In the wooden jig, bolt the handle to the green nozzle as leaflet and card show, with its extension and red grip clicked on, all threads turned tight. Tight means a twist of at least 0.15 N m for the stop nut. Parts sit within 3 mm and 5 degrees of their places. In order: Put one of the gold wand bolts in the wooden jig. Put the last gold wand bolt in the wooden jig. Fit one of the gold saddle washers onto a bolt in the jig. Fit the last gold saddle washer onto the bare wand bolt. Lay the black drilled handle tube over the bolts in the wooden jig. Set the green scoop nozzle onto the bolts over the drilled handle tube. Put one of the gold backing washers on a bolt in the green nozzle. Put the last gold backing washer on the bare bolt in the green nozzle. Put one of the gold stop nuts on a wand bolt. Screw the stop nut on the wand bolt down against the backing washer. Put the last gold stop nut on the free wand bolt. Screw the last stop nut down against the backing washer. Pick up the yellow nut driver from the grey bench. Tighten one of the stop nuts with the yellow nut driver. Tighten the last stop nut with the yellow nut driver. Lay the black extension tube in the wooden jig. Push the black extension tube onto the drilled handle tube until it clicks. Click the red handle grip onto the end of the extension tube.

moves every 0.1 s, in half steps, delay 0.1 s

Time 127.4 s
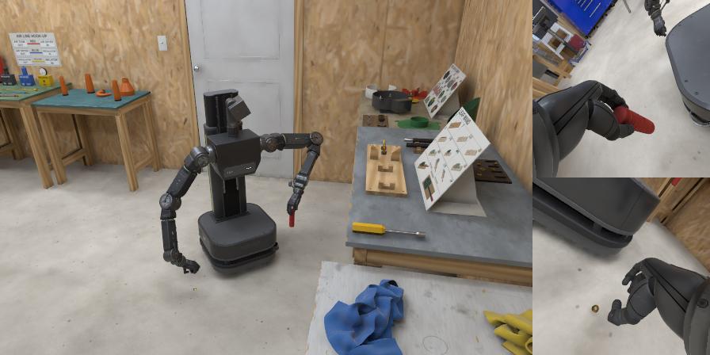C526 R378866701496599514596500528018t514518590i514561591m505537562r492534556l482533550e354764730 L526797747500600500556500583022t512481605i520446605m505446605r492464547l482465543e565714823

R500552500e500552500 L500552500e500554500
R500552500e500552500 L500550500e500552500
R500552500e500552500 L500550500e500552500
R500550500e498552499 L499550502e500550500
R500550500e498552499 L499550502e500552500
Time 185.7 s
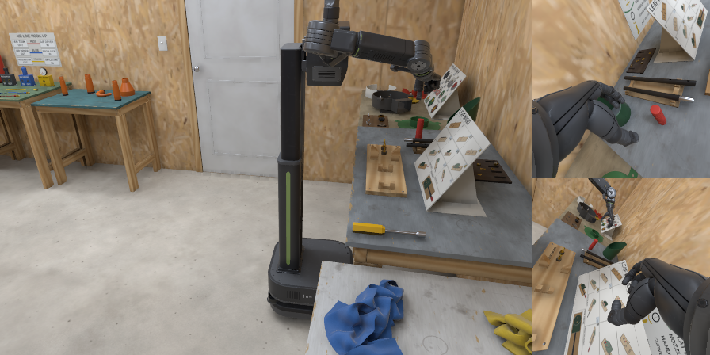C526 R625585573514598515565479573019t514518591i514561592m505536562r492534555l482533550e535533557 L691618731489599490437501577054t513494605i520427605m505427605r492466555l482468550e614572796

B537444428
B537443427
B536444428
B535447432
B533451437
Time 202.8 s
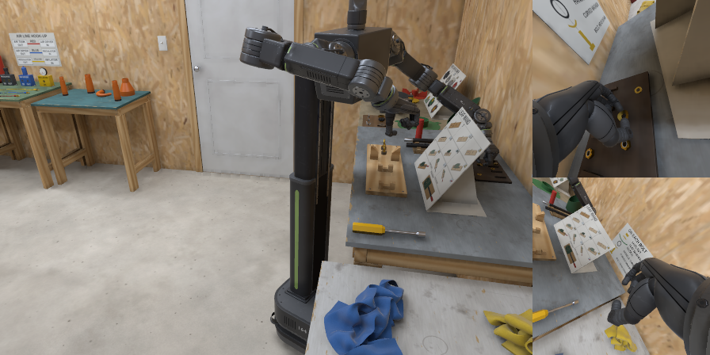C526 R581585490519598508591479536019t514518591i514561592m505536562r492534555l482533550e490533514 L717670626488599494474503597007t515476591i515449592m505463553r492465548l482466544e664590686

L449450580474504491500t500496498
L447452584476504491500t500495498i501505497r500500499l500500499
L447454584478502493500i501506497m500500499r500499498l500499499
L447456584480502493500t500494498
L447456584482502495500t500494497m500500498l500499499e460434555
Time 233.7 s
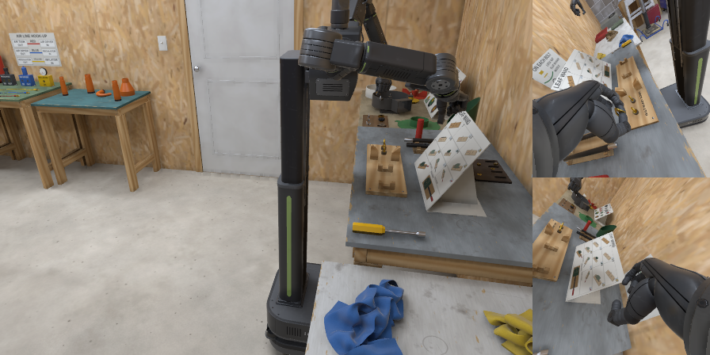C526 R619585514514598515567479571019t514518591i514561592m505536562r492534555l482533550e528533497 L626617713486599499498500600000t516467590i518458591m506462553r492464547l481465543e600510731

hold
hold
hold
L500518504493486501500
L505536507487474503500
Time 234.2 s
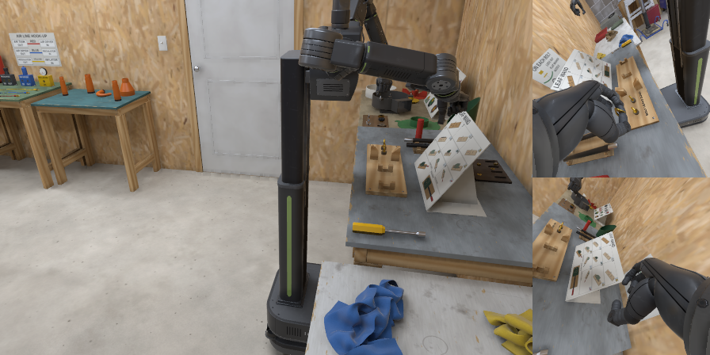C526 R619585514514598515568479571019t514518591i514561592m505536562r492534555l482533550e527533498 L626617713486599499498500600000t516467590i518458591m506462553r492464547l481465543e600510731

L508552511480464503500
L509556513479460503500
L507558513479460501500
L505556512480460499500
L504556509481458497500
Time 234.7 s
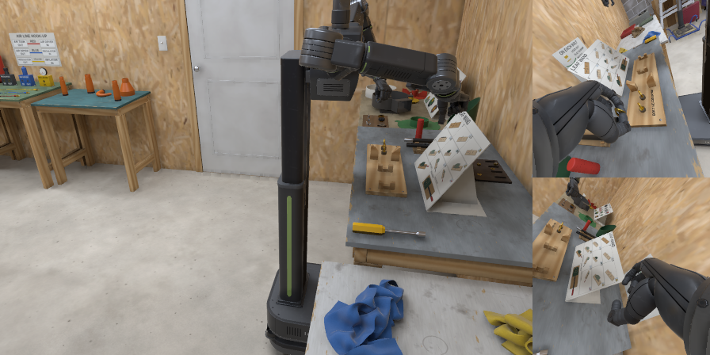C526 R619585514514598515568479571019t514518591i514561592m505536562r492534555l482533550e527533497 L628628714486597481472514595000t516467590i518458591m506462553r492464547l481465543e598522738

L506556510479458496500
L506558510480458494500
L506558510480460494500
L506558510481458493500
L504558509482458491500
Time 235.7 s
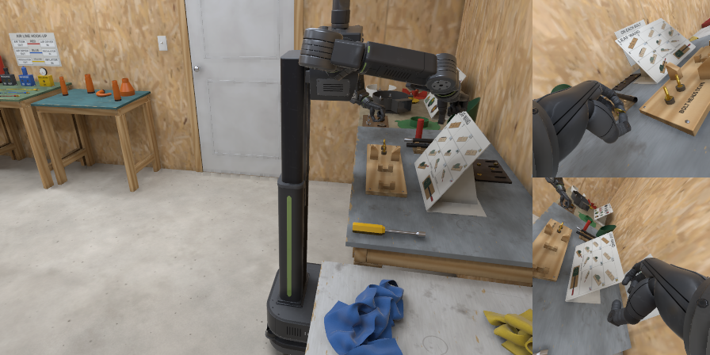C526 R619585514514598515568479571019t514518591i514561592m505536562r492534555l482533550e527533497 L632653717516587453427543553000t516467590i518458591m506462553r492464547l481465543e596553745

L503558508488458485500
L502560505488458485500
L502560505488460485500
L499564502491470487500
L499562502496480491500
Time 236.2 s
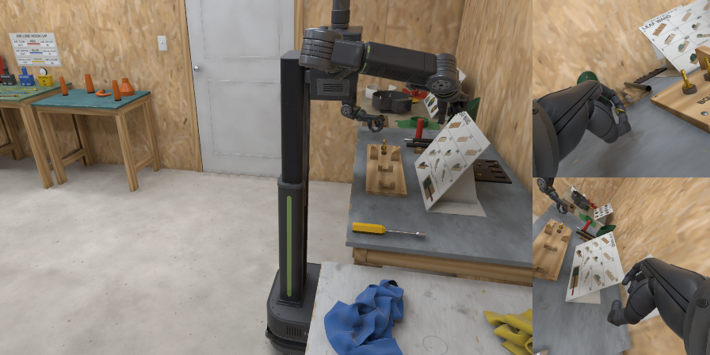C526 R619585514514598515568479571019t514518591i514561592m505536562r492534555l482533550e527533497 L634665719539578452420555525000t516467590i518458591m506462553r492464547l481465543e596570742

L498544499
L498522499
hold
hold
hold
L499500502
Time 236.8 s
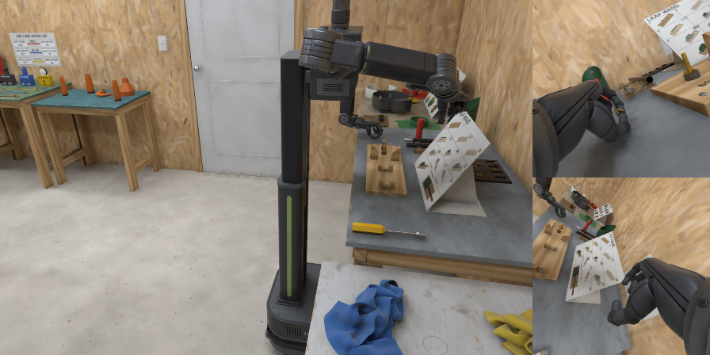C526 R619585514514598515568479571019t514518591i514561592m505536562r492534555l482533550e527533497 L634673719544577454421558519000t516467590i518458591m506462553r492464547l481465543e595581739

L499504502
L499508502
L500512500
L500514500
L500514500
L498512499
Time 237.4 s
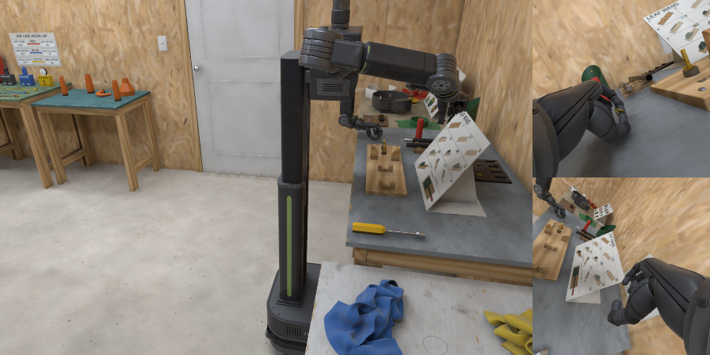C526 R619585514514598515568479571019t514518591i514561592m505536562r492534555l482533550e527533497 L634674719544577454421558520000t516467590i518458591m506462553r492464547l481465543e594583738

L498512499
L498498499
hold
L500498500
hold
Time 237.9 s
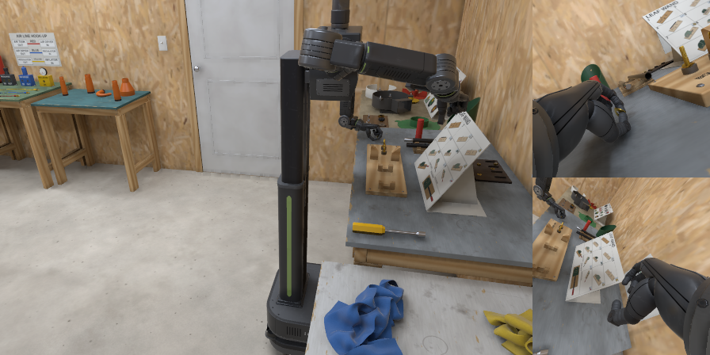C526 R619585514514598515568479571019t514518591i514561592m505536562r492534555l482533550e527533497 L634675719544577454420557520000t516467590i518458592m506462553r492464547l481465543e594584738

hold
hold
L499494497495500504500
L502490496491500509500
L506492496485502517500
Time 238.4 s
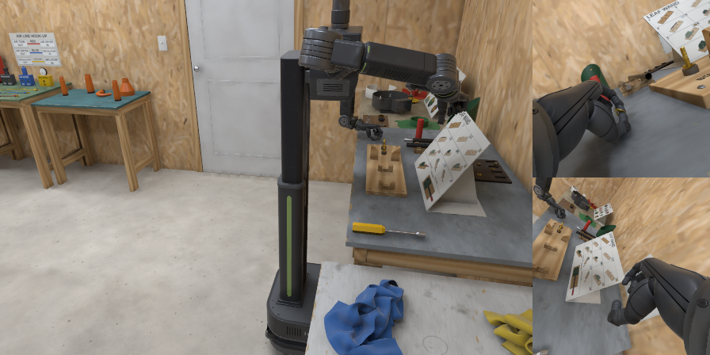C526 R619585514514598515568479571019t514518591i514561592m505536562r492534555l482533550e527533497 L634675719543577453420557519000t516467590i518458591m506462553r492464547l481465543e594583738

L509496496478502520500
L510500494477502524500
L511500492474502525500
L510500494476504526500
L510500494477502524500
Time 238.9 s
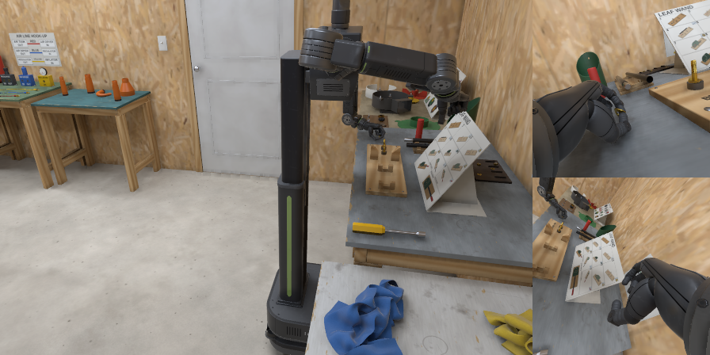C526 R619585514514598515568479571019t514518591i514561592m505536562r492534555l482533550e527533497 L636674717530574440412545512000t516467590i518458591m506462553r492464547l481465543e596582738

L506500496485502517500
L504500497491500509500
hold
hold
hold
L497500501
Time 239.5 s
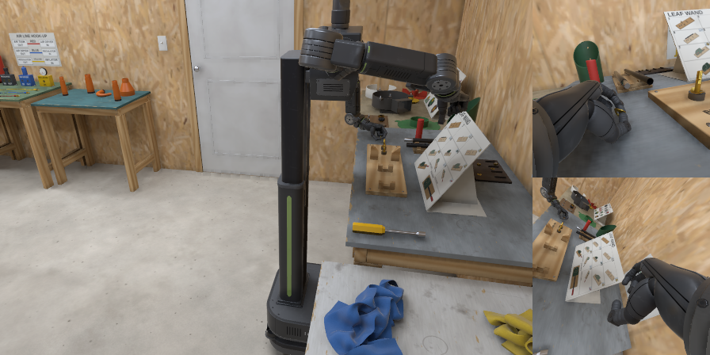C526 R619585514514598515568479571019t514518591i514561592m505536562r492534555l482533550e527533497 L637674716522571433408537509000t516467590i518458591m506462553r492464547l481465543e597582738

L497502501
L497506501
L498508499
L498510499
L498510499
L497510501500502500500
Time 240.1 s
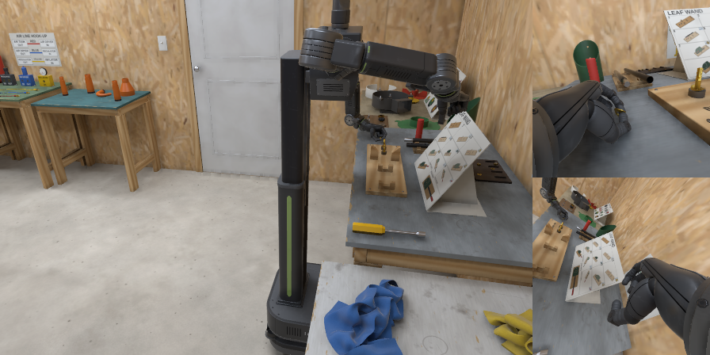C526 R619585514514598515568479571019t514518591i514561592m505536562r492534555l482533550e527533497 L637676716522571433408538509000t516467590i518458591m506462553r492464547l481465543e597584737

L499508502
L498498499500500500500
L498498499
hold
hold
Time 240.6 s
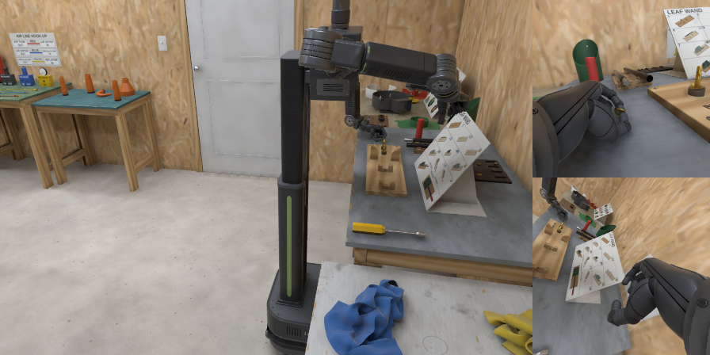C526 R619585514514598515568479571019t514518591i514561592m505536562r492534555l482533550e527533497 L637677716522571433408537509000t517467590i518458591m506462553r492464547l481465543e597585737

hold
hold
Li500505497
Lt500498499i500502499
Lt500501500i500499500
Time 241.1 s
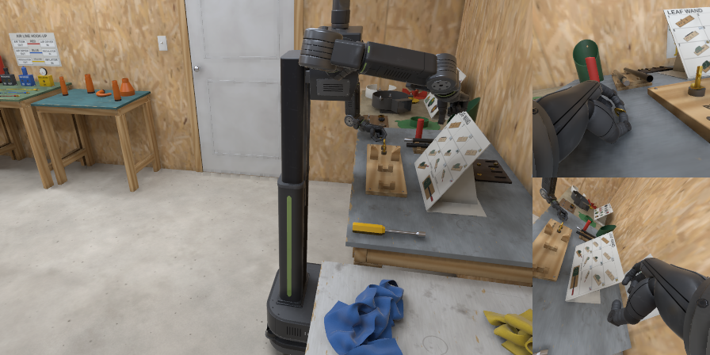C526 R619585514514598515568479571019t514518591i514561592m505536562r492534555l482533550e527533497 L637676716522571433408537509000t517467590i518458592m506462553r492464547l481465543e597585737

hold
Lt500502500i500499500
Lt500503500i500498500
Lt500505500i500496500
Lt500505500
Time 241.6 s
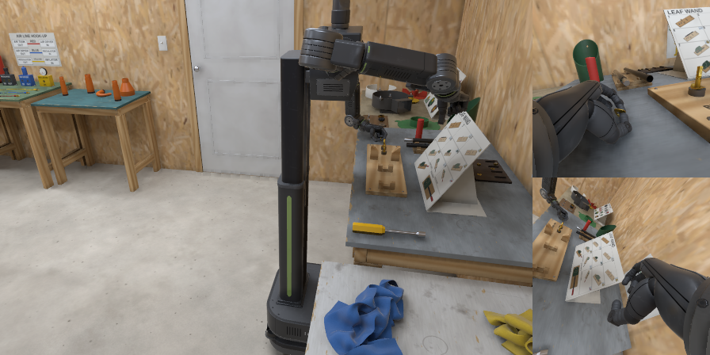C526 R619585514514598515568479571019t514518591i514561592m505536562r492534555l482533550e527533497 L637676716522571433408537509000t517469590i518455592m506462553r492464547l481465543e597585737

Lt500505501i500498500
Lt499505501
Lt499505501i500498500m500500501r500500501l500500501
L498498499t498507501i499496500m500501505l500501503
L497496501t497507501r500502505l500501502
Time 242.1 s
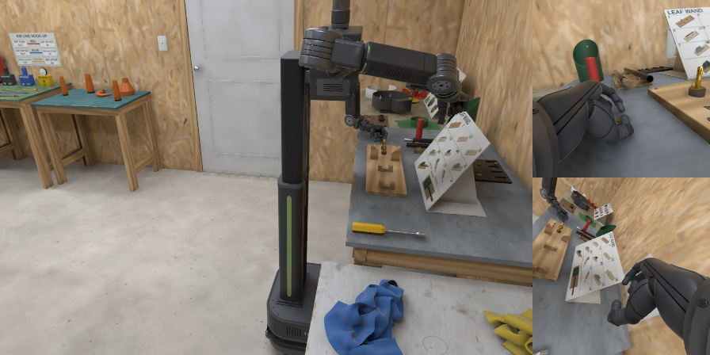C526 R619585514514598515568479571019t514518591i514561592m505536562r492534555l482533550e527533497 L637676716522571433408537509003t518472589i518451592m506462553r492464548l481465543e597584737

L497496501t496509501i498496500m500500505r500501503l501501504
L497496501t495509501i498496500m500500505r500503504l500500503
L498494499t494509500i498496499r500502503
L498494499t494508500i498496499m500500503r500501503l500500501
L497494501t495507500i499498500r500499503l501501502
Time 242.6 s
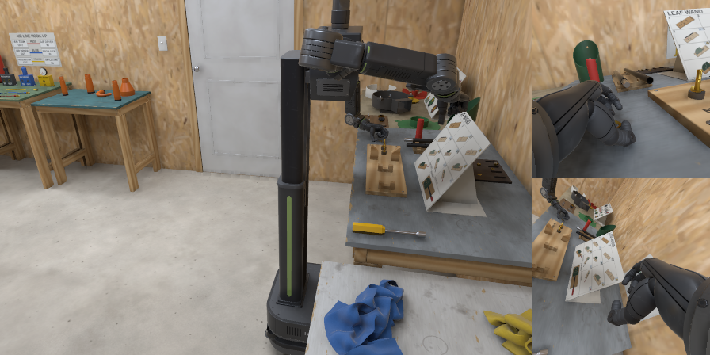C526 R619585513514598515568479571019t514518591i514561592m505536562r492534555l482533550e527533497 L637675716522571433408537509015t514482590i515445592m506463561r492467553l481466548e597583737

L495496504t497504499l501501502
L495496506
L493496505t499499499
L492496507t499498500
L493494505t502496501
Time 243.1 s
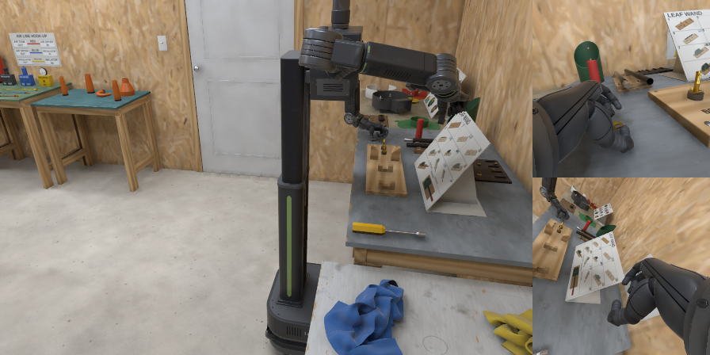C526 R619585514514598515568479571019t514518591i514561592m505536562r492534555l482533550e527533497 L636674717522571433408537509020t511485589i514443592m506463562r492466556l482467550e597582738

L495492506t504495501
L495490504t503498501i499496500
L496486503
L497480501
L497476501
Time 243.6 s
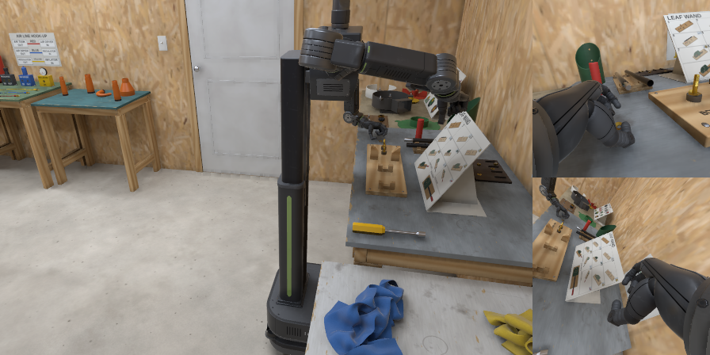C526 R619585514514598515568479571019t514518591i514561592m505536562r492534555l482533550e527533497 L635672718522571433408537509018t514482591i514440592m506463562r492466556l482467550e597580739

L497476501
hold
L498490499
hold
hold
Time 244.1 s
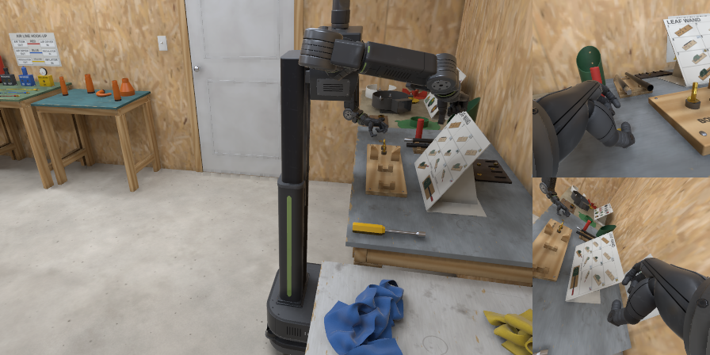C526 R619585514514598515568479571019t514518591i514561592m505536562r492534555l482533550e527533497 L635669718522571433408537509018t514482591i514439592m506463562r492466556l482467550e597576740

hold
L502502501512498506500
L502504501526494515500
L502504501535492520500
L500502500538492522500
L501502498538492522500
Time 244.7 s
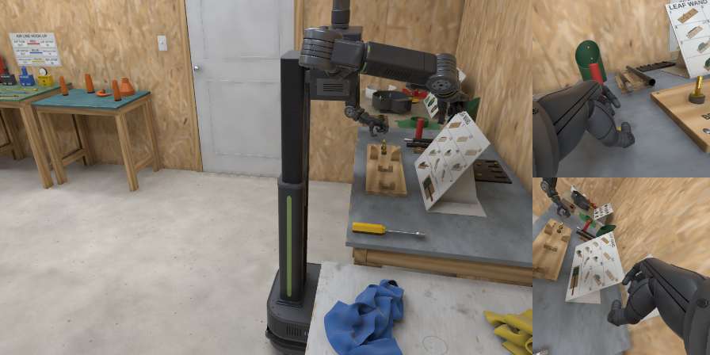C526 R619585514514598515568479571019t514518591i514561592m505536562r492534555l482533550e527533497 L636669718519580443405530510018t514482591i514439592m506463562r492466556l482467550e597571742

L501502498540490523500
L503504499540490523500
L503504499538492522500
L501504498537492524500
L499504497536492523500
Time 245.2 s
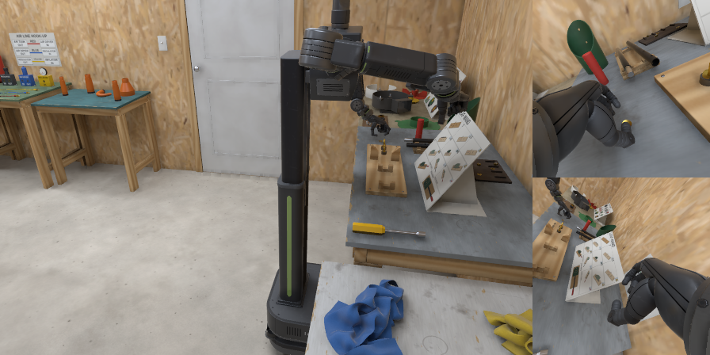C526 R619585514514598515568479571019t514518591i514561592m505536562r492534555l482533550e527533497 L636671719508595470401512509018t514482591i514439592m506463562r492466556l482467550e597561744

L497504496525496517500
hold
L497500501505500503500
hold
hold
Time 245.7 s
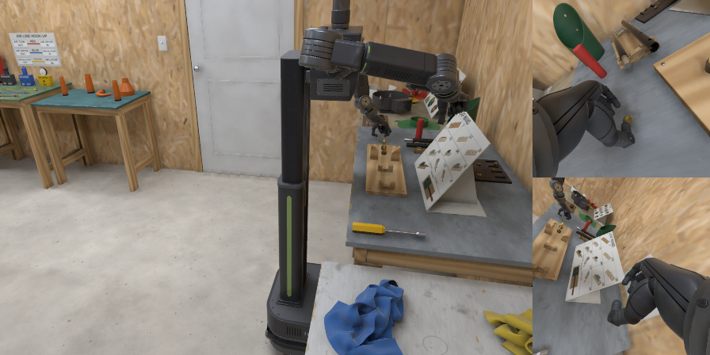C526 R619585514514598515568479571019t514518591i514561592m505536562r492534555l482533550e527533497 L636672719499599486400500507018t514482591i514439592m506463562r492466556l482467550e597558744

hold
L504486506496522498500
L505476512492542498500
L509468518490560497500
L506470523492566498500
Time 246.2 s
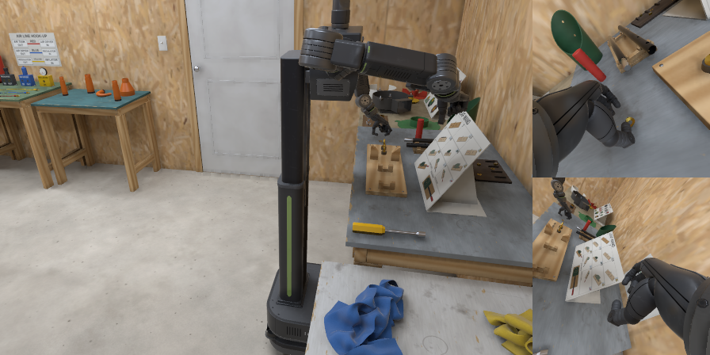C526 R619585514514598515568479571019t514518591i514561592m505536562r492534555l482533550e527533497 L637670720498599484402501517018t514482591i514439592m506463562r492466556l482467550e597557744

L507470526492570498500
L504468527492572498500
L503464529492574498500
L499462529492574498500
L482466527493576496500
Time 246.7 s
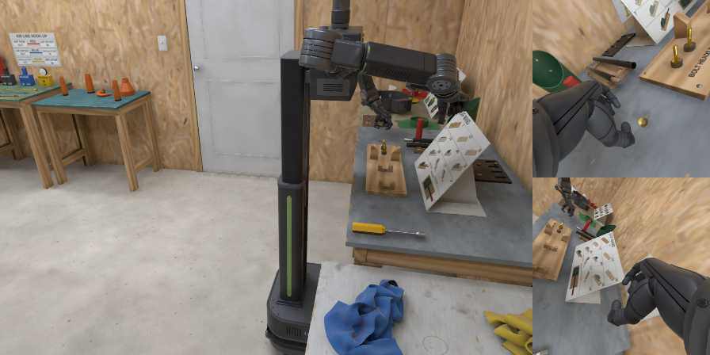C526 R619585514514598515568479571019t514518591i514561592m505536562r492534555l482533550e527533497 L639663724492598481423506563018t514482591i514439592m506463562r492466556l482467550e598555744

L465470520491576495500
L444482508492576494500
L430496496493574492500
L426520478498572490500
L431542463503568490500
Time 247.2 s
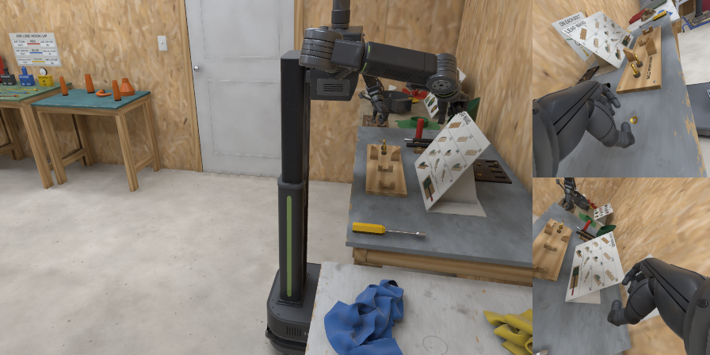C526 R619585514514598515568479571019t514518591i514561592m505536562r492534555l482533550e527533497 L631658728486597482468513594018t514482591i514439592m506463562r492466556l482467550e598556744

L479558458508548493500
L538564461516522495500
L573560472520498497500
L573554481519482498500
L548536489513482500500
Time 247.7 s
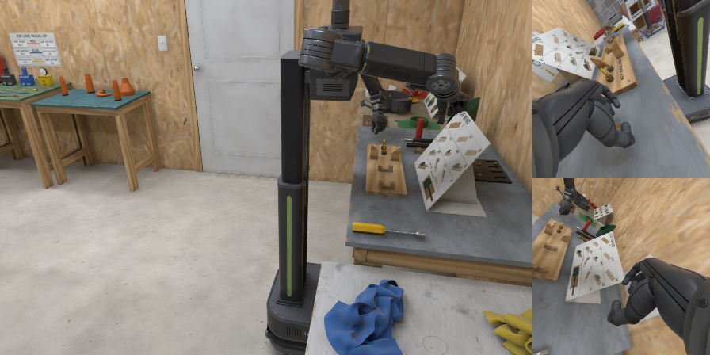C526 R619585514514598515568479571019t514518591i514561592m505536562r492534555l482533550e527533497 L630669721486599493497506600018t514482591i514439592m506463562r492466556l482467550e600565742

L523518494507488499500
hold
hold
hold
hold
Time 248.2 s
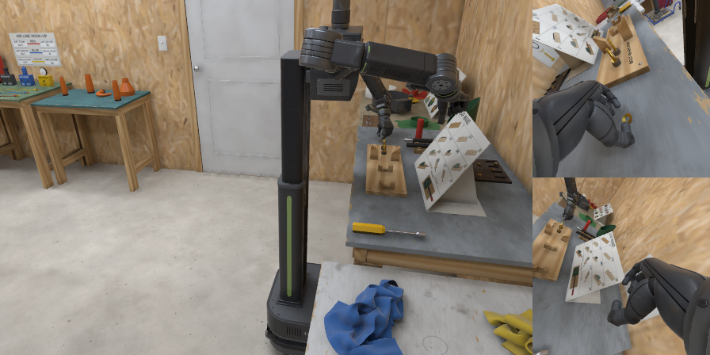C526 R619585514514598515568479571019t514518591i514561592m505536562r492534555l482533550e527533498 L636674720486599498489501599018t514482591i514439592m506463562r492466556l482467550e602570741

L498502499
L498506499502500501500
L498508499
L498510499
L496512498
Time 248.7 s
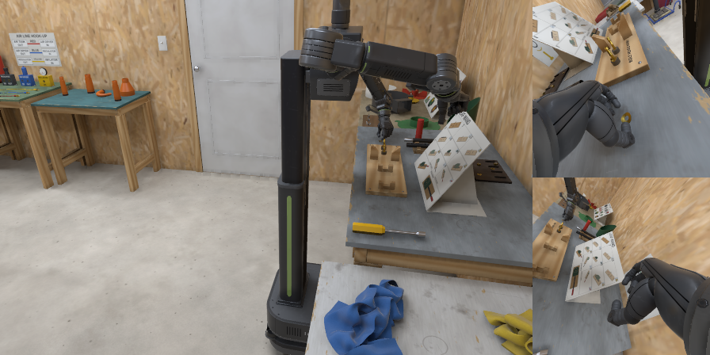C526 R619585514514598515568479571019t514518591i514561592m505536562r492534555l482533550e527533497 L636675720486599499489500599018t514482591i514439592m506463562r492466556l482467550e602571740

L496512498
L497512501
L499512502501500498500
L498512499
L498512499
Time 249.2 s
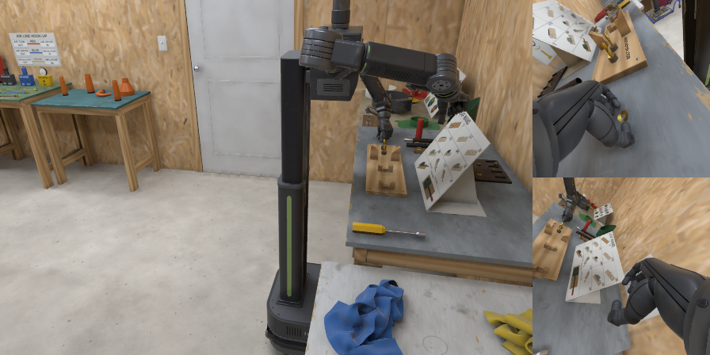C526 R619585514514598515568479571019t514518591i514561592m505536562r492534555l482533550e527533497 L636678720486599499489500599018t514482591i514439592m506463562r492466556l482467550e602573740

L498510499
L497498501
hold
hold
hold
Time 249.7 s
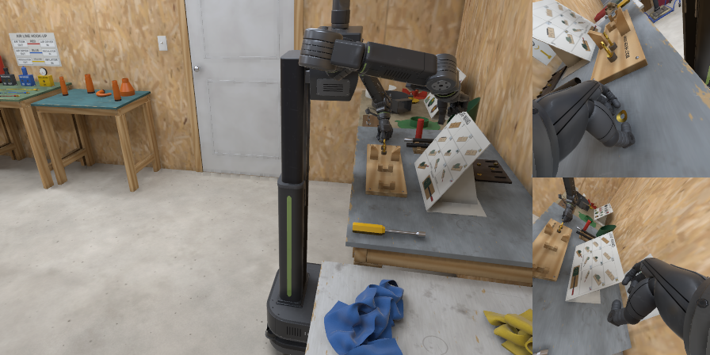C526 R619585514514598515568479571019t514518591i514561592m505536562r492534555l482533550e527533497 L636678720487599499489500599018t514482591i514439592m506463562r492466556l482467550e603574739

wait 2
Lt500498500i500502500
Lt501495500i501505500
Li501505500
Li501505500
Lt500498500i500505500
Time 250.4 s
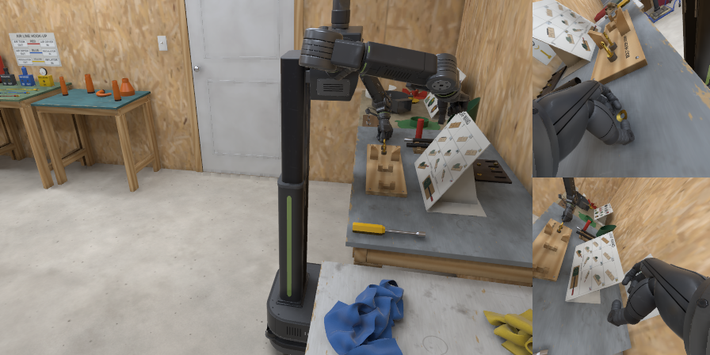C526 R619585514514598515568479571019t514518591i514561592m505536562r492534555l482533550e527533497 L636678720486599499489499599012t515478591i515444592m506463562r492466556l482467550e603574739

Li500505500
Lt500498500i501505500
Lt500497500i501505500
Lt500500499i500501499
Lt500498498i500503498r500500499
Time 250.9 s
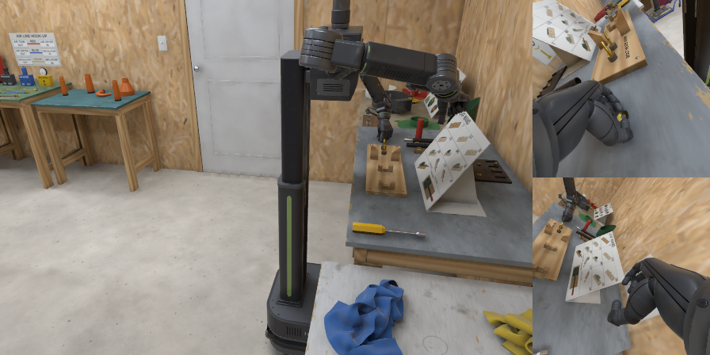C526 R619585514514598515568479571019t514518591i514561592m505536562r492534555l482533550e527533497 L636678720487599499489499599008t515476591i515449593m506463562r492466556l482467550e603574739

L497502501t501495497i501506496m500500497r500500497l500500498
Li501505497l501500498
L497502501t500494498i501507497
Lm500500497r500500498l501500498
Lr500500498
